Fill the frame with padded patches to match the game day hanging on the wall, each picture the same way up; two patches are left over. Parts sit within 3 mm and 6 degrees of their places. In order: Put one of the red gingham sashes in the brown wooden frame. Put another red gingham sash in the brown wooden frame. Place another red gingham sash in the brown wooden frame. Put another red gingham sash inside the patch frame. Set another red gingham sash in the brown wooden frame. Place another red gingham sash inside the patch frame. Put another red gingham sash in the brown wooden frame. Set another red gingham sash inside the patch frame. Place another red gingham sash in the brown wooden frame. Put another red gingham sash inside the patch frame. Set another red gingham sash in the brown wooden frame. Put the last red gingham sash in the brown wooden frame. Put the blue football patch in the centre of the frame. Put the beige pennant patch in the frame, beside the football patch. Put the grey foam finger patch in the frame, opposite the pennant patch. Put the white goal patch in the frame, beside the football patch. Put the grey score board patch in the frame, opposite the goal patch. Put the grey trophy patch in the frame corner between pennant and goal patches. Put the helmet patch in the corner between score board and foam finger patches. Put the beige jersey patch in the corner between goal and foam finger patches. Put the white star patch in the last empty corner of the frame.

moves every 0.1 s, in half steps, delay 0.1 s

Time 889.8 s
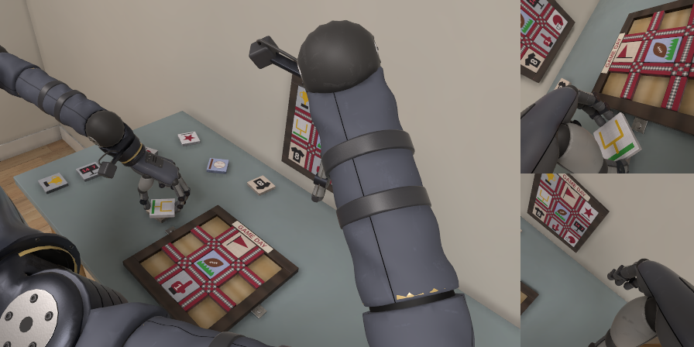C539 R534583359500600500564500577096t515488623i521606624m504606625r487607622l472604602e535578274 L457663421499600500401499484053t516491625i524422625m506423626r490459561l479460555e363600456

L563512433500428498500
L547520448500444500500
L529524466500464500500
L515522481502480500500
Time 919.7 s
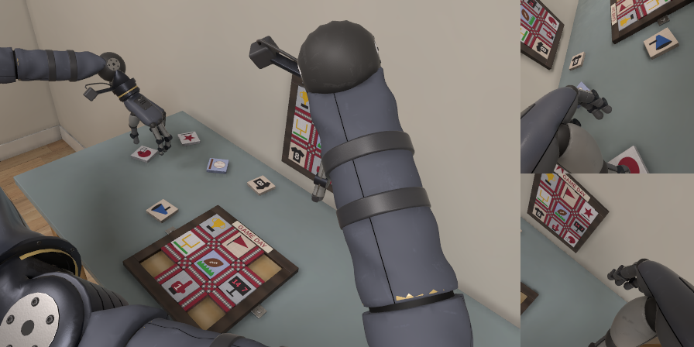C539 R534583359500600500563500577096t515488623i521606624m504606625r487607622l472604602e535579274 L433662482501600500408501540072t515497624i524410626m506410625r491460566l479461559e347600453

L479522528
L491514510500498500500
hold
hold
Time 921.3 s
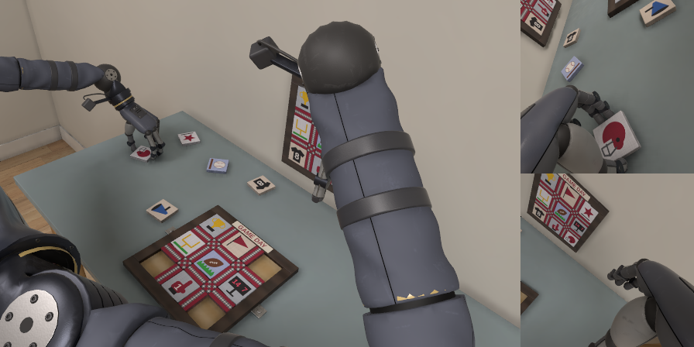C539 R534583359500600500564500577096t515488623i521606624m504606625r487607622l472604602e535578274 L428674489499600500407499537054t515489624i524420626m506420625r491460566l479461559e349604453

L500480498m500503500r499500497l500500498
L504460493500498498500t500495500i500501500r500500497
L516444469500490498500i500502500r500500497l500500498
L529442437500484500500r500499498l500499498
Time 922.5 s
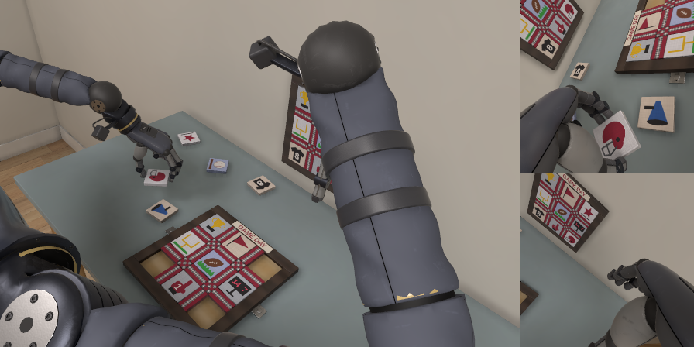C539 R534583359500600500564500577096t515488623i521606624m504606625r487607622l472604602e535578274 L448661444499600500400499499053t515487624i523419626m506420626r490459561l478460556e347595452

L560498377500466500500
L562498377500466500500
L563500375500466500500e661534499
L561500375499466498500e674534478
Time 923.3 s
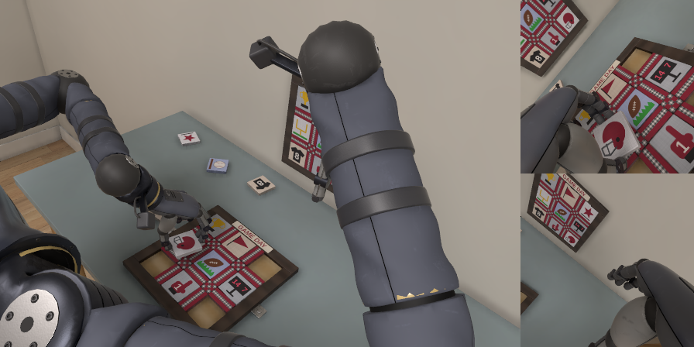C539 R534583359500600500564500577096t515488623i521606624m504606625r487607622l472604602e535578274 L471661394500600500411500454053t515487624i523419626m506420626r490459561l478460556e407609447

L552516385500472500500
L542524403500476500500
L528530433500482500500e546556420
L517530463500490500500e514560448
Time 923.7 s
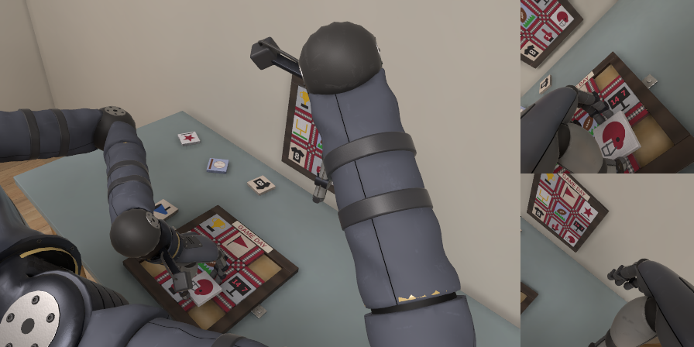C539 R534584359500600500564500577096t515488623i521606624m504606625r487607622l472604602e535578274 L484664367500600500425500434053t515487624i523419626m506420626r490459561l478460556e433617425

L506522485e500540473
L501508496e498516491
L500502500500500498500
L500500500
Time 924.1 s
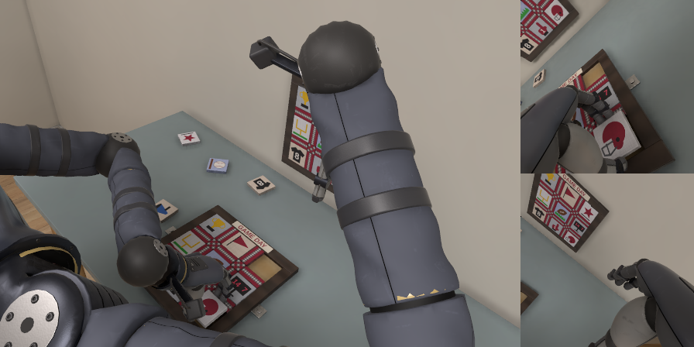C539 R534583359500600500564500577096t515488623i521606624m504606625r487607622l472604602e535578274 L486668362499600500428500430053t515487624i523419626m506420626r490459561l478460556e435626417

hold
L500502500
L498504500
L498506500500502500500
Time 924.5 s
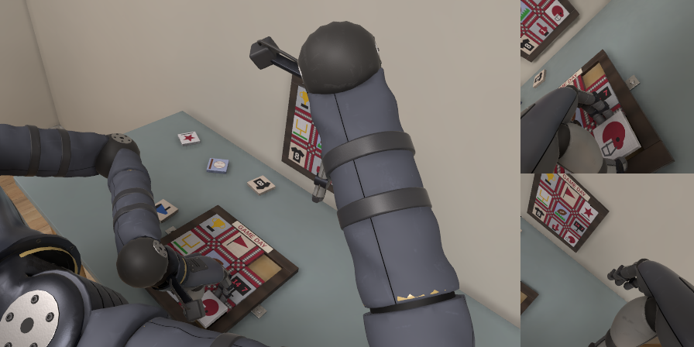C539 R534583359500600500564500577096t515488623i521606624m504606625r487607622l472604602e535578274 L486669361500600500428500430053t515487624i523419626m506420626r490459561l478460556e435626417

L498506500e494514499
L500504500e491522496
Le493520494
hold
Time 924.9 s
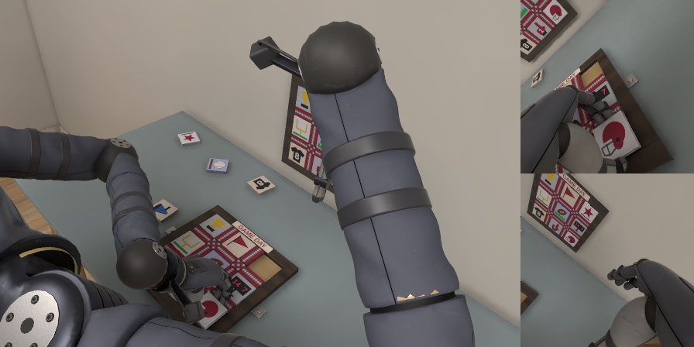C539 R534583359500600500564500577096t515488623i521606624m504606625r487607622l472604602e535578274 L486670361500600500428500431053t515487624i523419626m506420626r490459561l478460556e434629417

hold
hold
Lt500497500i501501500
L500500500500500502500t500499500i500501500m500501500
Lt500501500i500499500m500499500
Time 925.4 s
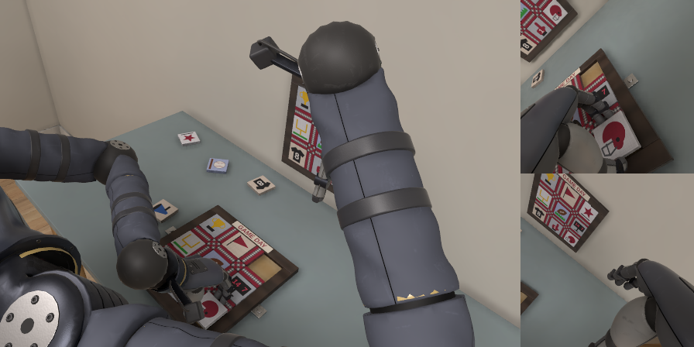C539 R534583359500600500564500577096t515488623i521606624m504606625r487607622l472604602e535578274 L486670361500600500428500431053t515488624i524419626m506420626r490459561l478460556e433630416

Lt500502500i499497500m500497500
L498494500t500504500i500496500m500496500
L498488500t500505500i500494500m500493500
L500480500500500498500t500507500i500493500m500492500r500500502l500500502
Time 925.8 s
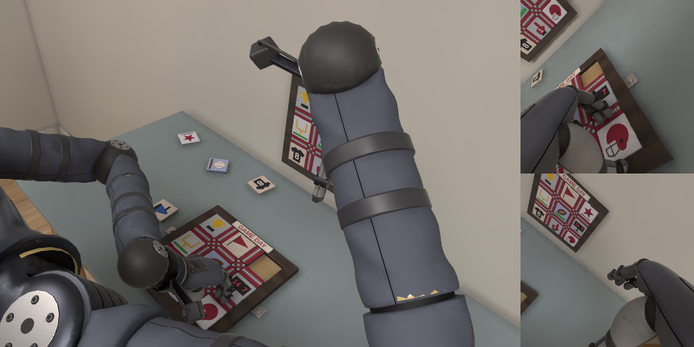C539 R534583359500600500564500577096t515488623i521606624m504606625r487607622l472604602e535578274 L486669361499600500428499431059t515491625i523416626m506417626r490459561l478460556e433630416

L500476500l500501503
L500484500r500500502
Lr500500502
Lr500500502l501500501
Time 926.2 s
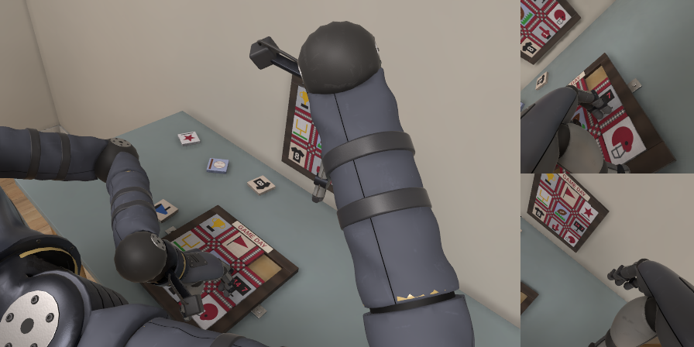C539 R534583359500600500564500577096t515488623i521606624m504606625r487607622l472604602e535578274 L486665361500600500428500431072t515497625i523410626m506410626r490459564l478461559e434628416

Lr500500502
L500496502
L502484511
L506474528
L516478561500502500500e481456553
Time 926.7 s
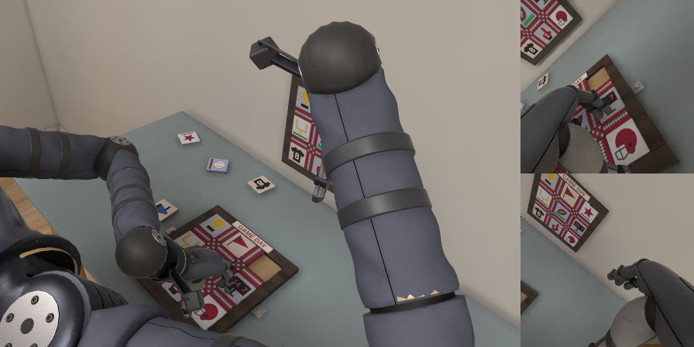C539 R534583359500600500564500577096t515488623i521606624m504606625r487607622l472604602e535578274 L487663363500600500428500431072t515497625i523410626m506410626r490459566l479461559e434628417

L525486594e466446572
L529492620498504500500e447458578
L533496631498504500500e435474573
L534498635500504500500e436478563
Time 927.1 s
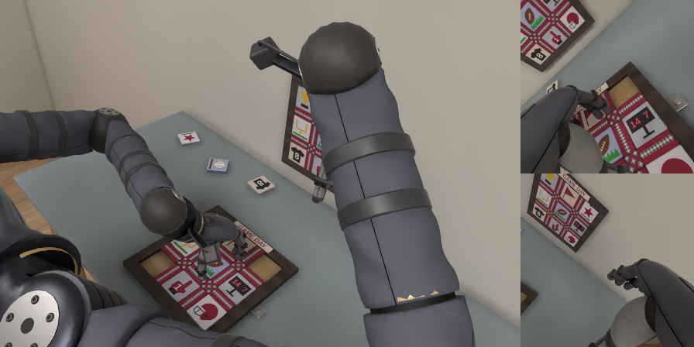C539 R534584359500600500564500577096t515488623i521606624m504606625r487607622l472604602e535578274 L491661380500600500426500432072t515497625i523410626m506410626r490459566l479461559e427619430

L534500635500504500500e440480552
L534500635500504500500
L534500635500504498500
L534500635500504498500
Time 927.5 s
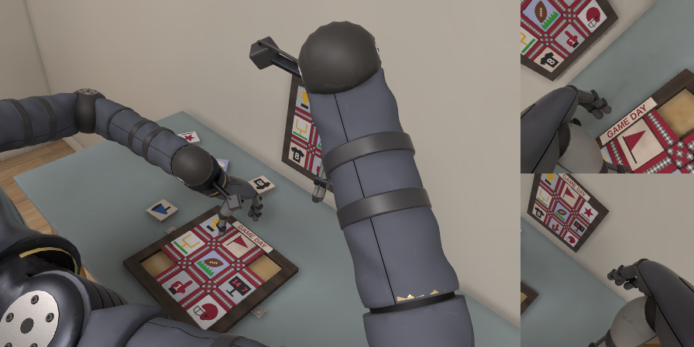C539 R534583359500600500564500577096t515488623i521606624m504606625r487607622l472604602e535578274 L499661409499600499424499435072t515497625i523410626m506410626r490459566l479461559e415615442

L534500635
L534502635500504498500
L534506632
L529512618502504499500
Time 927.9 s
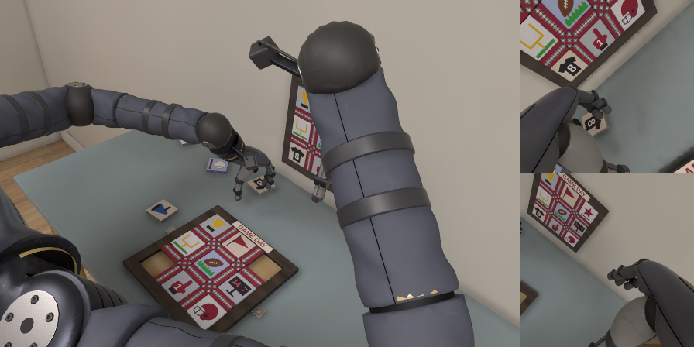C539 R534583359500600500564500577096t515488623i521606624m504606625r487607622l472604602e535578274 L506661438500600499422499437072t515497625i523410626m506410626r490459566l479461559e409613445

L525520594
L516524561500502500500
L511526533
L505518514
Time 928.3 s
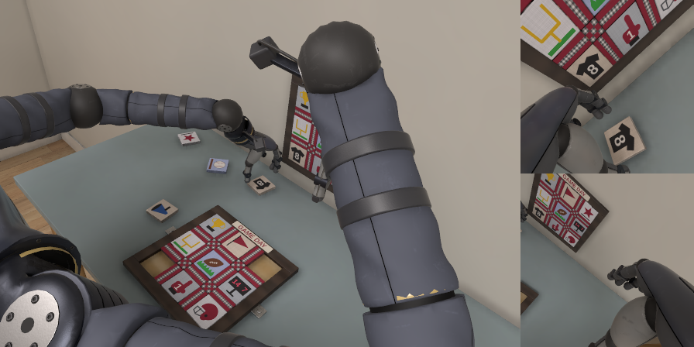C539 R534583359500600500564500577096t515488623i521606624m504606625r487607622l472604602e535578274 L512664459500600500421499439072t515497625i523410626m506409626r490459566l479461559e411614444

hold
hold
hold
hold
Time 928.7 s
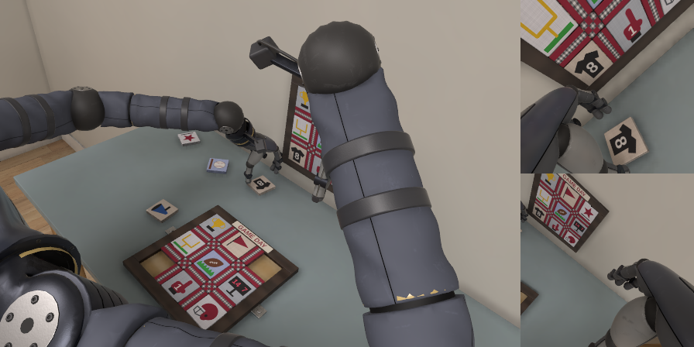C539 R534583359500600500564500577096t515488623i521606624m504606625r487607622l472604602e535578274 L512666461500600500421500439072t515497625i523410626m506409626r490459566l479461559e412615443

Le500492502
Le501474506
Le500460508
Le504454507
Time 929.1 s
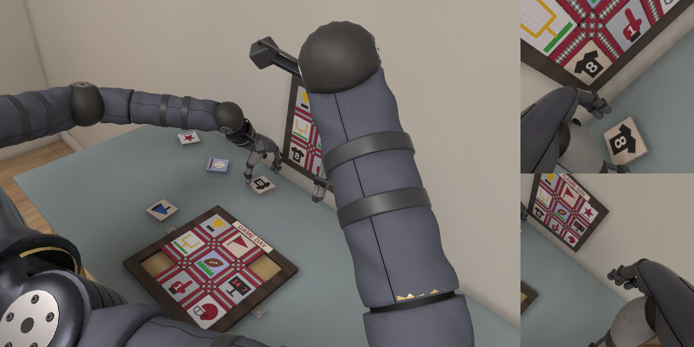C539 R534583359500600500564500577096t515488623i521606624m504606625r487607622l472604602e535578274 L512666461500600500421500439072t515497625i523410626m506409626r490459566l479461559e412612444

Le505450505
Le510452502
Le508456500
Le511452496
